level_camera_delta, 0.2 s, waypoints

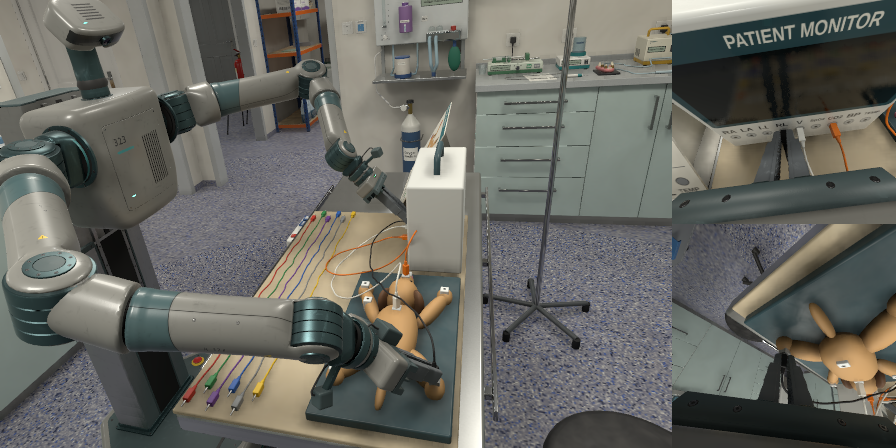R 97 560 551, 63 69 35, -49 1 87, 11. L 149 569 1143, 67 72 -19, -26 0 -96, 11. Base. Camera 641, -4 44 89, 99 10 0

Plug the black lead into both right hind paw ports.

R501513500499500502489 L508499497500500498489 B500500500
